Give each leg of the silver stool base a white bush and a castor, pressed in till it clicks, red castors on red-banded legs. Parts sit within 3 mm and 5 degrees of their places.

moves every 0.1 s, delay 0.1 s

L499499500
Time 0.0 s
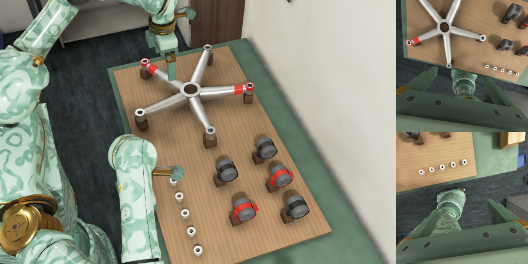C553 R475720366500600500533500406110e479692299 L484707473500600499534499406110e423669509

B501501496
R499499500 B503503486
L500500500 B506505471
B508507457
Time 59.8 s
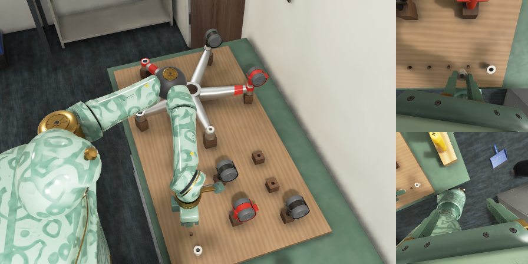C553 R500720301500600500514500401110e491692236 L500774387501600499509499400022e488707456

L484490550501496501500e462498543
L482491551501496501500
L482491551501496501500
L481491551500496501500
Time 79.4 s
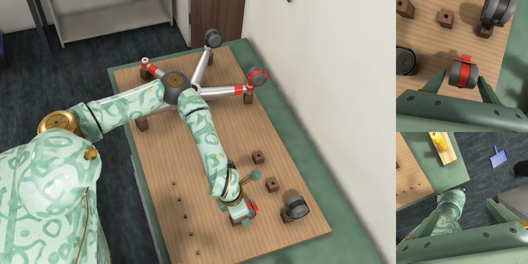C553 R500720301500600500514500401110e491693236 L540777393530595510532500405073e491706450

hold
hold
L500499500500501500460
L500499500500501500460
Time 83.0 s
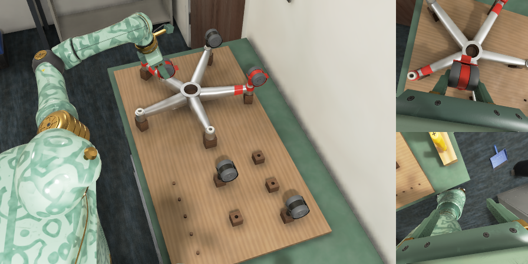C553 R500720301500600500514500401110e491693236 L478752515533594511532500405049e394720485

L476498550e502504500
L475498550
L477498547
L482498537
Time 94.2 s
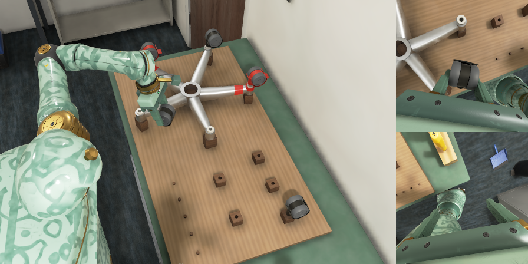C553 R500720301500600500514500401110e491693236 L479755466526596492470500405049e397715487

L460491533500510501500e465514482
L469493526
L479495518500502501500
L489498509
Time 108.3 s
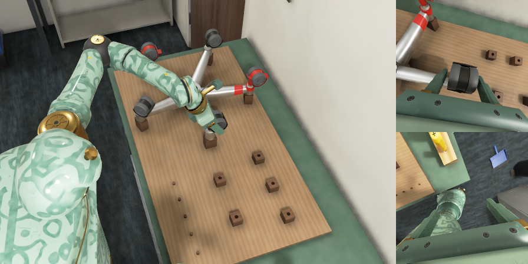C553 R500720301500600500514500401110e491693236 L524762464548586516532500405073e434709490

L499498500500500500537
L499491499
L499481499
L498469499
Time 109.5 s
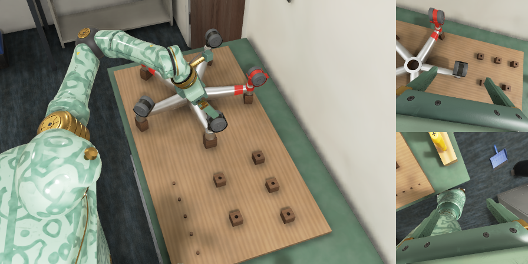C553 R500720301500600500514500401110e491693236 L515731461548586516532500405110e429702490

hold
hold
hold
hold
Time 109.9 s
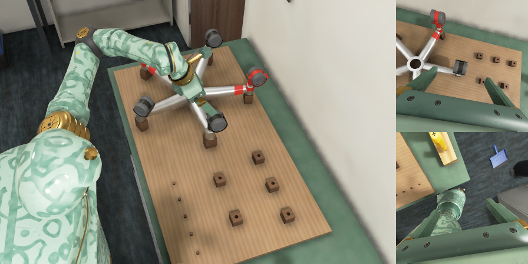C553 R500720301500600500514500401110e491693236 L514729461548586516532500405110e429702490

hold
hold
hold
hold
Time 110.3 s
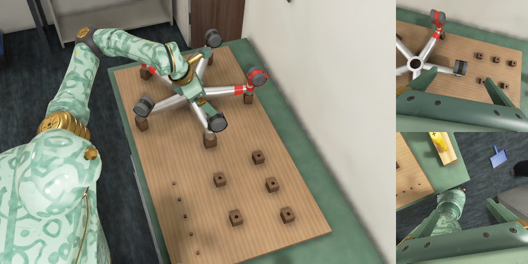C553 R500720301500600500514500401110e491693236 L514729461548586516532500405110e429702490

hold
hold
hold
hold
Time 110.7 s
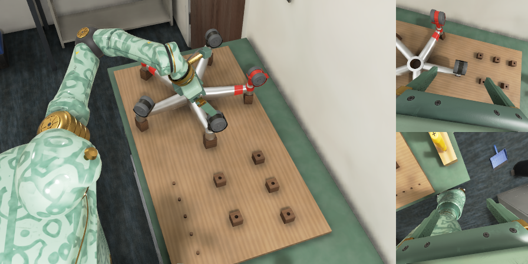C553 R500720301500600500514500401110e491693236 L514729461548586516532500405110e429702490

done
